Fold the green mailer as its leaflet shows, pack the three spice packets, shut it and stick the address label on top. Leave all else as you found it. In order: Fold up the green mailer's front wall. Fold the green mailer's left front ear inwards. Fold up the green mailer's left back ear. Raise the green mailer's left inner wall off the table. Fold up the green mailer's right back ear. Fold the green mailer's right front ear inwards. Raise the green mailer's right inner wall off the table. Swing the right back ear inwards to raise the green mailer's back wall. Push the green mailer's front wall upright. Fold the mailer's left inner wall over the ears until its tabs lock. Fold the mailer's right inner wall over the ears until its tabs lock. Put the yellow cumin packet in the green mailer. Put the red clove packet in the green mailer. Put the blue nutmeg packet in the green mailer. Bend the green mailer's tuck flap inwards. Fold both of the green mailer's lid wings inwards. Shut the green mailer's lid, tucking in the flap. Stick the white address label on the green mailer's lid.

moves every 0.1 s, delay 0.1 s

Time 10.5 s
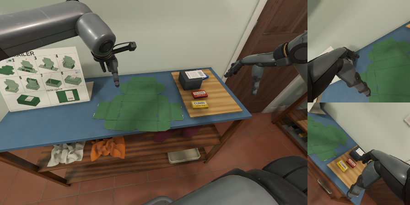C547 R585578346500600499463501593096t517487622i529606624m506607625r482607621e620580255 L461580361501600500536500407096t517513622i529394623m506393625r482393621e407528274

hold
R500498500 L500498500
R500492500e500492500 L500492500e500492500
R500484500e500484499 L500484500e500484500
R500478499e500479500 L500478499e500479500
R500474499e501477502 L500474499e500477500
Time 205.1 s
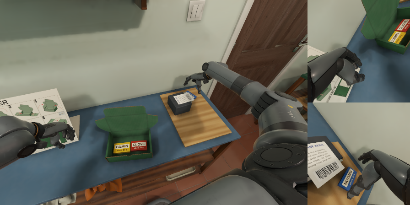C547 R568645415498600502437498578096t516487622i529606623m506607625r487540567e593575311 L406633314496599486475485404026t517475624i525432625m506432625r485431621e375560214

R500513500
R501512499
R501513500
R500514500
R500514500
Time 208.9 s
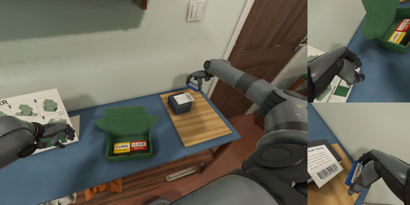C547 R569635411499600502437498578082t516495624i528592625m506593625r487541558e601569307 L406633314496599486475485404026t517475624i525432625m506432625r485431621e375560214

R502494473
R500498490500500501500
R499500500
hold
B499500500
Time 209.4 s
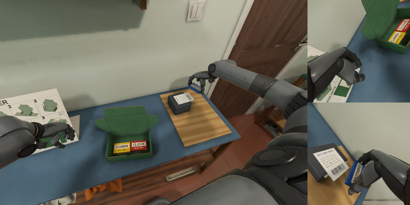C547 R569634404498600502437497578082t516495624i528592625m506593625r487542556e607566301 L406633314496599486475485404026t517475624i525432625m506432625r485431621e375560214

B491500500
B477500500
B468500499
B470500499
B483500499
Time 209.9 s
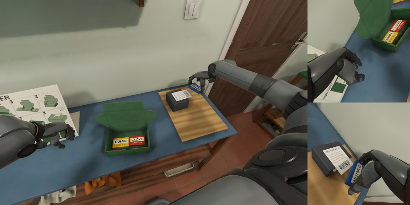C547 R569633405498600502437497578082t516495624i528592625m506593625r487542556e606566303 L405633314496599486475486404026t517475624i525432625m506432625r485431621e375560215

hold
hold
hold
hold
hold
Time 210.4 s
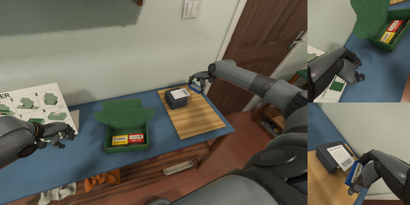C547 R569634404498600502437498578082t516495624i528592625m506593625r487542556e607566300 L406634313496599486475485404026t517475624i525432625m506432625r485431621e375560213

hold
hold
hold
Rt501509501r500501500
R500499498
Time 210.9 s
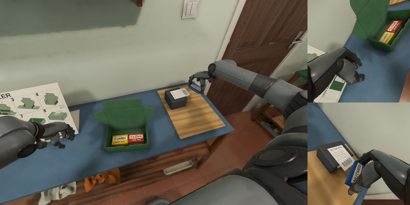C547 R569634404498600502437497578081t516495624i528592625m506593625r487542556e607566301 L406634314496599486475485404026t517475624i525432625m506432625r485431621e375560214

R494499483500498500500
R487501465500496500500
R482502454500495500500
R481502452500494500500
R480502451500494500500
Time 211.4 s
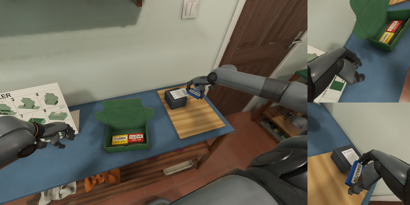C547 R562634387498600502432497573081t516495624i528592625m506593625r486543556e614556292 L406633314496599486475485404026t517475624i525432625m506432625r485431621e375560214

R480502452500495500500
R478503454500494500500
R475503456499493500500
R470503459499493500500
R465504464500493501500
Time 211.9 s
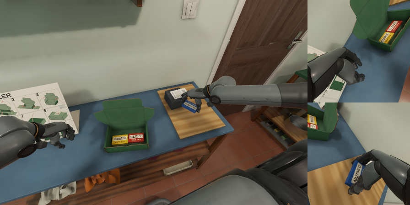C547 R550636362499600502424498565081t516495624i528592625m506593625r486543556e616542286 L406633314496599486475485404026t517475624i525432625m506432625r485431621e375560214

R461504467500492501500
R459504469500491500500
R459504470499492500500
R459504470499492500500
R459504470500492500500
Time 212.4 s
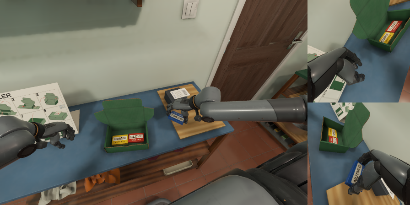C547 R528638345498600501415498553081t516495624i528592625m506593625r486543556e617554286 L406633314496599486475485404026t517475624i525432625m506432625r485431621e375560214

R459504471500492501500
R459504470500491501500
R459503470500491500500
R458504471500492500500
R457504473500492500500
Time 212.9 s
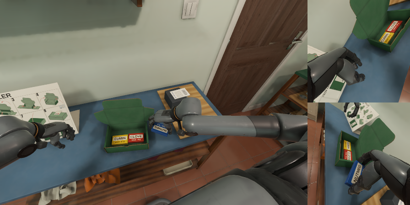C547 R505640329498600501408497539081t516495624i528592625m506593625r486543556e612575290 L406633314496599486475485404026t517475624i525432625m506432625r485431621e375560214

R454504481500492500500
R451503491500492500500
R450503501499492500500
R450503508499492501500
R450503511500492501500
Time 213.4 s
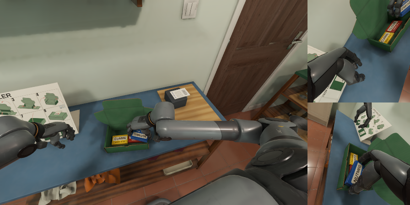C547 R479642326498600500403498524081t516495624i528592625m506593625r486543556e592593302 L406633314496599486475485404026t517475624i525432625m506432625r485431621e375560214

R452503512500492500500
R468501508
R487499503500498501500
hold
hold
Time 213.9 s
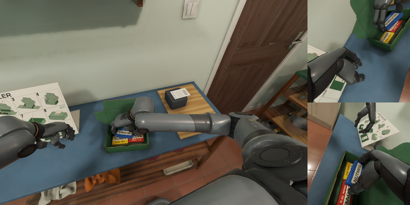C547 R465642329498600500401498516081t516495624i528592625m506593625r486543556e578596309 L406633314496599486475485404026t517475624i525432625m506432625r485431621e375560214

hold
hold
R499514501501501500500
R500527502
R500533502
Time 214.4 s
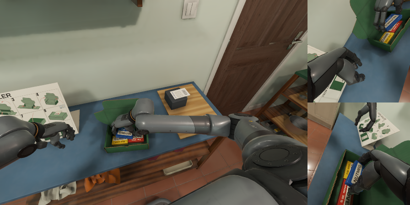C547 R465648329497600501401497517081t516495624i528592625m506593625r486543556e578598307 L406633314496599486475485404026t517475624i525432625m506432625r485431621e375560214

R500531502
R499522502500500500500
R500512501
R500507500
R501505500
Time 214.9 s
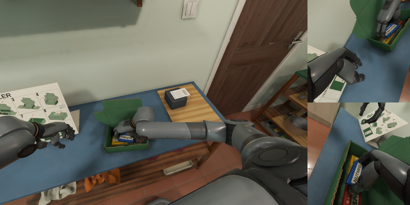C547 R465659330497600501401497517081t516495624i528592625m506593625r486543556e576601305 L406633314496599486475485404026t517475624i525432625m506432625r485431621e375560214

R500503501
hold
R500500500
hold
Rt500507501i500495500m499498500
Rt500502500i500498500m500499500
Rt500499500i500501500m500501500
Rt500499500i500501500m500502500
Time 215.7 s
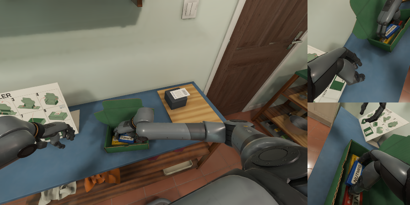C547 R465659330497600501401497517083t516494623i528592625m506593625r486543556e576601305 L406633314496599486475485404026t517475624i525432625m506432625r485431621e375560214

Rt500499500i500502500m500502500
Rt500498500i500503500m500503500
Rt501495499i501507500m500507500r500499502
Rt501494498i501509499m500510500r500499505
Rr500497506
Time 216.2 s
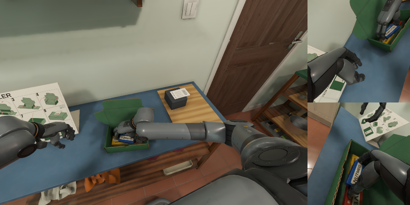C547 R465659330497600501401497517095t517489622i528600625m506601625r487542558e576601305 L406633314496599486475485404026t517475624i525432625m506432625r485431621e375560214

Rt500498499i500504499r500498506
Rr500499505
Rt500502501i500502500r500500504
hold
hold
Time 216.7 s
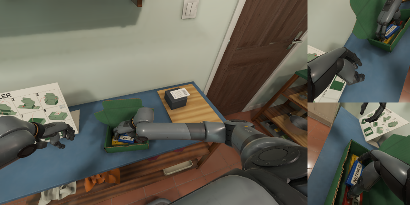C547 R465659330497600501401497517096t517488622i529606624m506605625r487540566e576601305 L406633314496599486475485404026t517475624i525432625m506432625r485431621e375560214

hold
hold
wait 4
R500479497t500510501i499495501m500495500
R502459495t500515501i499489501m500489500
R508453495500503500500t500515501i499488501m500489500e512483508
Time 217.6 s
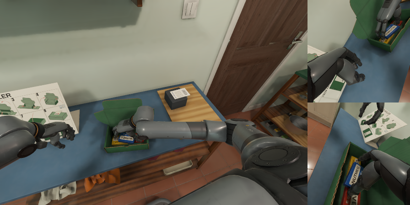C547 R465651329497600501402497517086t517497624i528599625m506600625r487540566e578599306 L406633314496599486475485404026t517475624i525432625m506432625r485431621e375560214

R516460496499506499500t500511500i499489500m500488500
R528474499499511498500t500512500i499490500m500488500
R539487501499515498500t500514500i499490500m500488500 L502498502
R544494502499517498500t500513500i499490500m500488500 L509486513501496500500
R544496502498517497500t500510500i499490500m500488500 L517473525503493500500
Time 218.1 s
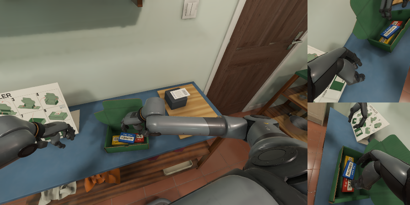C547 R482638329500600500408500538048t517517624i527582625m506581625r487540566e592593302 L407631316496599486478486404026t517475624i525432625m506432625r485431621e375561216

R544496503498517497500t500509500i499489500m500488500 L521468531503491500500
R543496504499517497500t500501500i499489500m500494500 L520468531503491500500
R541497506499517497500t500502500i499493500m500494500 L520468531503491500500
R540497508498517497500t500501499i500498499m500498499 L520468531503491499500
R537497512498517498500t500507499i500498499m500496499r500500499 L521468531503491499500
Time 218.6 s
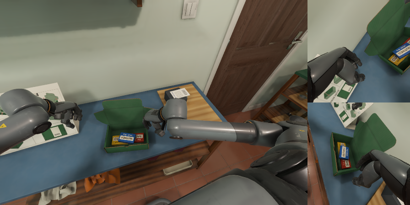C547 R504636331504600496425506565029t517524624i526569625m506569625r487540566e607584291 L418614333499600491494491401026t517475624i525432625m506432625r485431621e377565231

R535498515498517498500t500500499m500499500r500500501 L521468531503491500500
R533498516497517497500t500502500i500497500m500498500r500500499 L522469530503492500500
R533498517497517497500t500499500i500500501m500500501r500500501 L525471528503492500500
R532498517497517498500t500502500i500501500m500499500r500500499e509483494 L533481521502495500500e514497534
R530499516498516498500t500499500i500501500m500501500r500500501e508484495 L542491513501497500500
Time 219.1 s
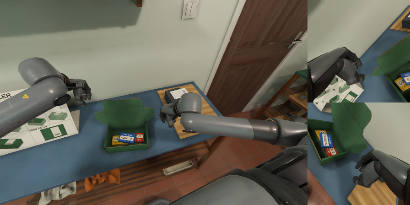C547 R523635340505599489450512586025t517526623i525568625m506567625r487540566e614575285 L432599348500600496508496400026t517475624i525432625m506432625r485431621e384565250

R519499510499510498500 L548497508
R507499503 L548503505
L540516503
R499500500500500500500 L531526501
L517520500
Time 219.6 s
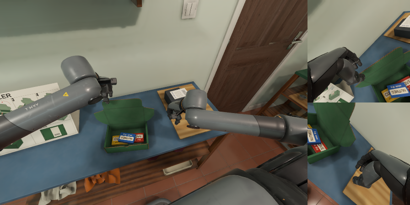C547 R527635342506599487458514590027t517525623i525568625m506568624r487540567e615573284 L454604350500600496510496401026t517475624i525432625m506432625r485431621e393569263

hold
hold
hold
hold
L500501497505500501500t500497500i500502500m500503500r500503500
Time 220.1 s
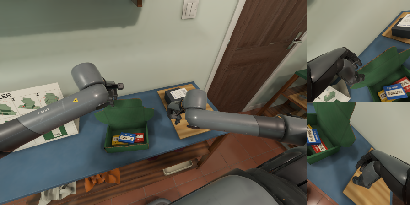C547 R527635342506599487458514590027t517525623i525568625m506568624r487540567e615573284 L456606350500600497509497400026t517475624i525432625m506432625r485432621e394570263

L501502493508500501500t500495500i500504500m500505500r500505500
L501501494506500500500i500504500m500505500r500505500
Lt500496500i500505500m500505500r500505500
L500500500t500496500i500505500m500505500r500505500
Lt500496500i500505500m500505500r500505500
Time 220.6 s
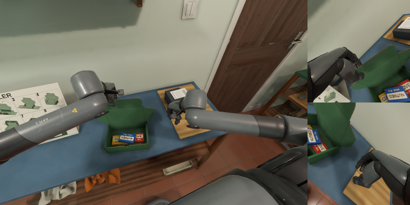C547 R527635343506599488458514590027t517525623i525568625m506568624r487540567e615573285 L456607349500600504510504401014t517469624i525438625m506439625r486438621e392572260

Lt500496500i500505500m500505500r500506500
L500500499501500500500t500496500i500505500m500505500r500506500
L500499497506500501500t500496500i500505500m500505500r501506500
L500499495512500502500t500496500i500505500m500506500r500505500
L500499494515500502500t500496500i500505500
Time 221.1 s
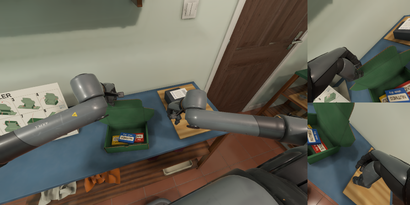C547 R527635342506599487458514590027t517525623i525568625m506568624r487540567e615573284 L456606348498599516509516402001t517464624i524446625m506447625r487447622e391574257

L501500493516500501500t500497499i500501499m500501499r500502499e493510483
L501501491518500502500t501492497i500503498m500501498r500503499e493513480
L501503488521500502500t501487495i500505497m500502498e494518476
L502505485524500502500t501487495m500503498r500503499e496522472
L502506483525500503500t501488496i499507497m500504498r500504498e499524471
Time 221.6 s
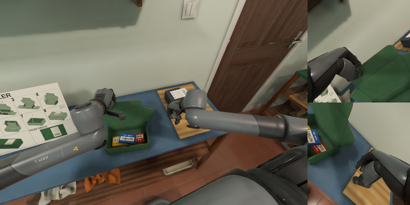C547 R527635342506599487458514590027t517525623i525568625m506568624r487540567e615573284 L456606344495588548509548413000t517462623i524446624m506446625r487447622e387582245

L502508484523500503500e501523473
L502511486520500502500e503520477
L501515487520500502500e504519479
L501518488520500502500e505518482
L500521491519500502500e507516487
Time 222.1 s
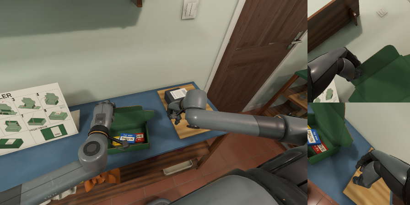C547 R527634343506599488458514590027t517525623i525568625m506568624r487540567e615573285 L457609337492561579506579439000t517460622i524444625m506445625r487445622e388592234

L500523495517500501500i499509497r500504498e508514493
L499526498516500501500
L499526501515500501500
L499523502514500501500
L499520502513500501500t502490496i499508497r500503499
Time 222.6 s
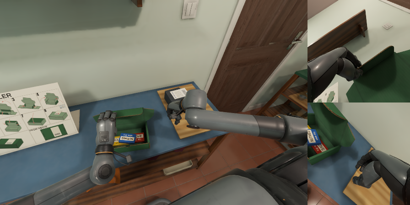C547 R527635343506599488458514590027t517525623i525568625m506568624r487540567e615573285 L457617335491533594503594467000t516460623i524445625m506445625r487446621e393599232

L499517503512500501500
R500500500 L499515504511499501500
L499511504
L499507504501500500500
Li499507498m500506498r500501499
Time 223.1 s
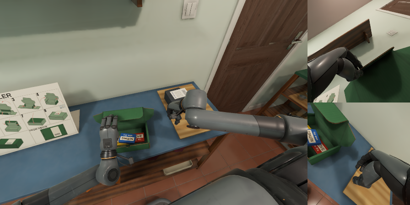C547 R527634343506599488458514590027t517525623i525568625m506568624r487540567e615573285 L457621335490517598501599483001t516462623i524445625m506444625r487446622e397602235

hold
L499503503496499499500t501490497i500505499m500504499r500501500
L499496503486499498500t500497499i500502499m500502499r500501500
L498488503476499497500t500501500i500500499m500500499r500501500e484486489
L498483504473500497500t500501500i500499500m500499500r500499500
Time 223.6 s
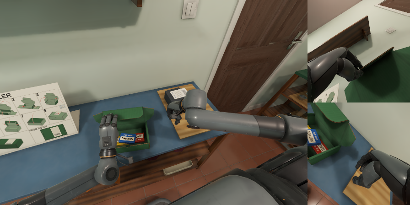C547 R527635342506599488458514590027t517525623i525568625m506568624r487540567e615573285 L457619335491534594504594467003t516463623i524444625m506444625r487445622e394600232

L498481505475500498500t500502500i500498500m500498500r500498500
L498482506477500498500t500502500i500498500m500497500r500497500
L497482506479499498500t500506500i501494500m500493500r499493500e492487505
L489478494481499498500t500510500i501488499m500490500r499492499e485478499
L479475481482500498500i501490500r499492499e477467486
